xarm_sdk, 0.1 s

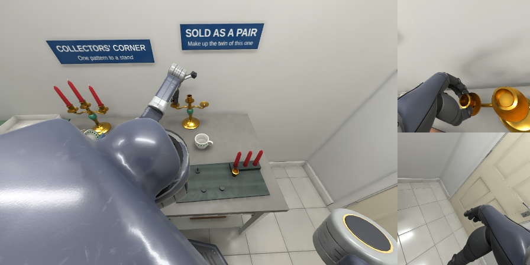R 398 -338 192, 0 0 -100, 100 0 0, 96, tips 15 -12 123, 21 106 124, 4 106 125, -13 107 122, -28 104 102. L 369 736 183, 0 0 -100, -3 -100 1, 22, tips 16 -28 124, 23 -67 125, 7 -64 125, -9 -40 59, -21 -40 54. Base. Head 55 46. Camera 79 69 664, 39 57 -72, 82 -57 0
right.set_servo_cartesian([397.9, -338.1, 192.3, -179.8, 0.0, 90.0])
right.set_gripper_position(850)
right.move_thumb(14.9, -12.0, 123.1)
right.move_index(21.1, 105.6, 124.2)
right.move_middle(3.9, 106.3, 125.3)
right.move_ring(-12.5, 106.7, 121.6)
right.move_little(-28.2, 104.3, 102.2)
left.set_servo_cartesian([369.3, 735.8, 183.4, 179.7, 0.2, -2.0])
left.set_gripper_position(199)
left.move_thumb(15.5, -28.0, 124.2)
left.move_index(23.4, -66.5, 125.0)
left.move_middle(6.5, -64.4, 125.2)
left.move_ring(-9.5, -39.9, 58.9)
left.move_little(-21.2, -39.8, 53.5)
base.move(0.0, 0.0, 0.0)
head.move(55.1, 46.1)

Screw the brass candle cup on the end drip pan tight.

right.set_servo_cartesian([398.3, -338.5, 192.2, -179.9, 0.0, 90.0])
left.set_servo_cartesian([369.1, 735.4, 183.2, 179.6, 0.2, -27.0])
left.set_gripper_position(68)
left.move_thumb(15.5, -38.6, 121.1)
left.move_index(22.7, -61.2, 123.9)
left.move_middle(6.5, -58.5, 123.3)
left.move_ring(-9.5, -41.0, 56.7)
left.move_little(-21.2, -40.8, 51.5)
base.move(0.0, -0.1, 0.0)
